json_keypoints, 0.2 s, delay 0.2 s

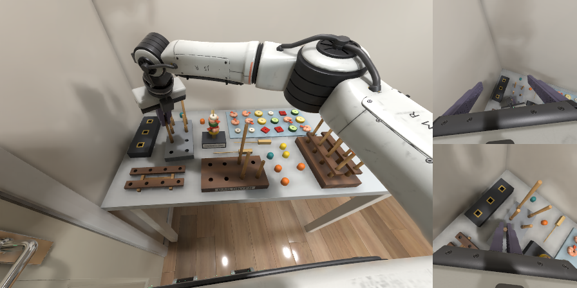R 583 128 130, 36 20 -91, 49 -87 0, 9. L 611 155 483, 52 24 -82, 42 -91 0, 128. Camera 149 -9 459, 67 -8 -74, -11 -99 0
{"right": {"points": [539.6, 104.2, 239.2, 575.7, 140.9, 129.9, 589.9, 116.0, 130.0]}, "left": {"points": [549.1, 125.9, 581.2, 642.7, 88.3, 482.8, 580.0, 222.3, 483.1]}}

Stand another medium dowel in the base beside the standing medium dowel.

{"right": {"points": [532.3, 97.9, 264.4, 570.9, 130.4, 155.1, 580.6, 113.0, 155.1]}}
